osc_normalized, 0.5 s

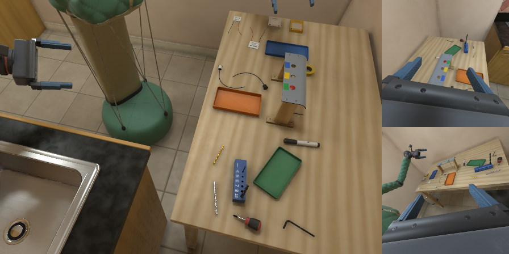R 527 -379 394, 43 83 -34, 80 -53 -29, 110. L 761 362 360, 71 -57 -41, -69 -68 -26, 110. Camera 1144 -479 895, -40 36 -84, 68 74 -1

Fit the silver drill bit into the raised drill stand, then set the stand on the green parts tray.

[0.192, 0.092, -0.126, 0.021, -0.190, 0.064, -0.01, 0.040, -0.095, -0.043, 0.013, 0.037, -0.001, -0.21]
